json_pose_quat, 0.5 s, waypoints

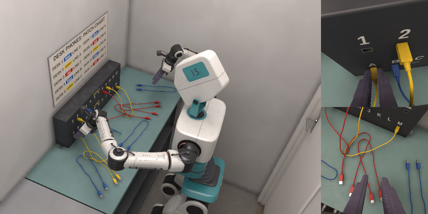R 393 -347 216, 40 8 -91, 21 -98 0, 28. L 671 134 67, 56 -3 -83, -7 -100 -1, 13. Camera -20 1265 1472, 16 -73 -66, -94 -31 12
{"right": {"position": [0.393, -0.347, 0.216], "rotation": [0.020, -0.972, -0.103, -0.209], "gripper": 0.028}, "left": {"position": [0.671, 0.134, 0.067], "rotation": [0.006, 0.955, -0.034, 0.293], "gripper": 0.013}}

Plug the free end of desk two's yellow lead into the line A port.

{"right": {"position": [0.395, -0.348, 0.215], "rotation": [0.020, -0.972, -0.103, -0.208]}, "left": {"rotation": [0.007, 0.951, -0.034, 0.308], "gripper": 0.028}}
